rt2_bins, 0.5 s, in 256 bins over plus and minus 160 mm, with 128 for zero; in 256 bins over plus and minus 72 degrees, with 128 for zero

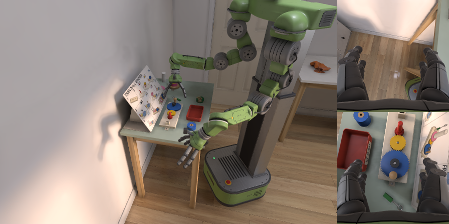R 456 -247 105, 18 50 -85, 94 -35 0, 126, tips 19 -74 147, 18 73 147, -18 73 147, -18 -73 147. L 578 288 124, 56 -21 -80, -34 -94 0, 126, tips 18 74 147, 18 -74 147, -18 -74 147, -18 74 147. Base. Camera 811 953 902, -20 -78 -60, -96 27 -3

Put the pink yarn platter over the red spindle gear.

0 133 97 140 123 136 104 44 128 141 128 128 117 128 128 117 127 128 139 127 128 128 128 128 128 128 0 128 128 128 128 128 128 128 128 128 128 128 128 128 128 128
